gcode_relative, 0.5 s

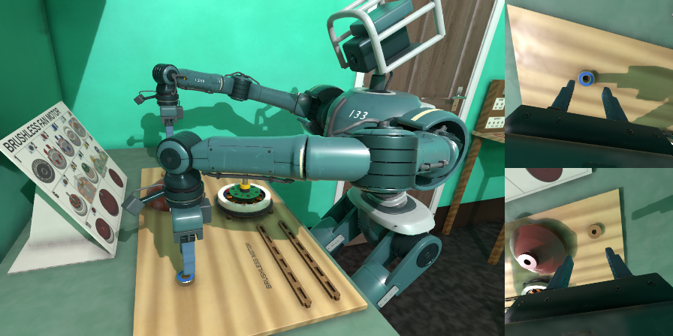R 569 -273 139, 0 1 -100, -2 -100 -1, 60. L 572 214 61, -1 1 -100, 0 -100 -1, 51. Base. Camera 611 671 431, -31 -87 -38, -95 31 5

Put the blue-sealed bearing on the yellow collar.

T2 G91 G1 X3.1 Y4.7 Z-12.9
